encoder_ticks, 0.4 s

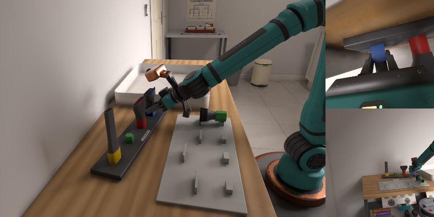R joints -29 -2 128 -90 15 101, 673 279 46, 81 16 -56, -19 98 1, 33. Camera 237 963 460, 43 -78 -46, -88 -48 -1
1713,2020,3504,1019,2220,3201,33

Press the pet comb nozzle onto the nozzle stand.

1711,2021,3504,1025,2226,3200,65
